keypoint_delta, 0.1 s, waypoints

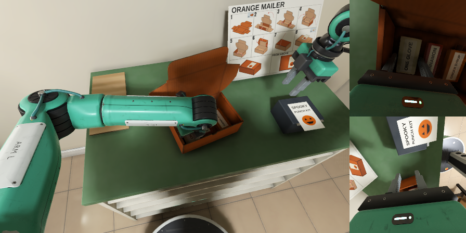R 367 431 407, -14 99 -1, 12 0 -99, 40. L 49 593 335, -12 96 25, 92 1 40, 61. Base. Camera 612, -1 83 56, 100 1 0

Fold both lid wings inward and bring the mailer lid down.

R498498502501500496499500504 L500494500 B501501500
